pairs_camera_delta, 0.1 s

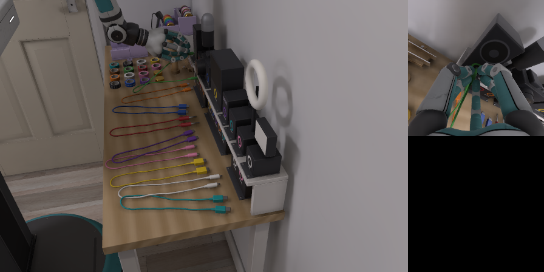R -71 -318 1299, 90 18 40, 10 80 -59, 19, tips 0 -18 147, 17 -5 147, 10 14 146, -10 14 146, -17 -5 146. Base. Camera 682, -2 -80 -60

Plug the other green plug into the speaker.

position x=-1 y=+6 z=+3 rotation rx=+1.6 ry=+5.1 rz=-6.0 grip=+9 thumb thumb_x=+0 thumb_y=-5 thumb_z=+0 index index_x=+5 index_y=-2 index_z=+0 middle middle_x=+3 middle_y=+4 middle_z=+0 ring ring_x=-4 ring_y=+5 ring_z=+0 little little_x=-6 little_y=-1 little_z=+0
